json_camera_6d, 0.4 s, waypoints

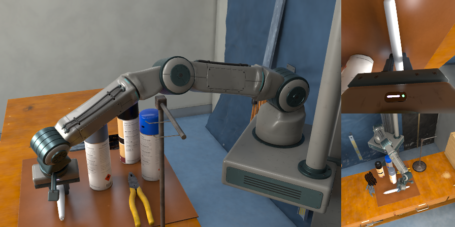R -305 213 1040, -13 62 77, -96 12 -25, 23. Camera 1575, 0 -89 -45
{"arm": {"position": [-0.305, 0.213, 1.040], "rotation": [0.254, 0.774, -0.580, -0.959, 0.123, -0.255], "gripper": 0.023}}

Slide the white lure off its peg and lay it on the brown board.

{"arm": {"position": [-0.305, 0.215, 1.040], "rotation": [0.253, 0.774, -0.580, -0.959, 0.122, -0.256], "gripper": 0.038}}
